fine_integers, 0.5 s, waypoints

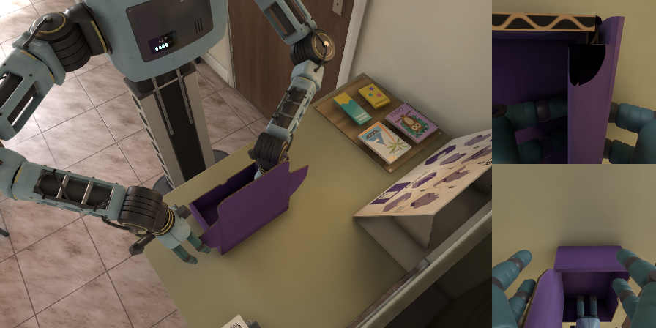R 445 -227 129, 0 25 -97, -100 1 0, 88, tips 19 -52 131, 19 52 131, -19 52 131, -19 -52 131. L 411 46 -13, 0 0 -100, 0 100 0, 3, tips 19 12 107, 19 -7 106, -19 -7 107, -19 11 107. Base. Camera 819 -288 938, -47 30 -83, 59 80 -5
44526,-22687,12901,-20799,20946,2689,8765,1855,-5183,13089,1857,5203,13111,-1857,5228,13124,-1857,-5193,13119,41124,4580,-1312,-31,31373,76,268,1854,1170,10692,1857,-718,10649,-1857,-750,10680,-1857,1125,10698,0,0,0

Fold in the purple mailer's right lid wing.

39473,-20670,12216,-20469,19834,1097,8756,1856,-5172,13105,1857,5195,13119,-1857,5220,13131,-1857,-5232,13140,41106,4589,-2052,-23,31404,67,0,1853,302,9944,1857,729,9382,-1857,654,9477,-1857,-364,9429,1,-4,3
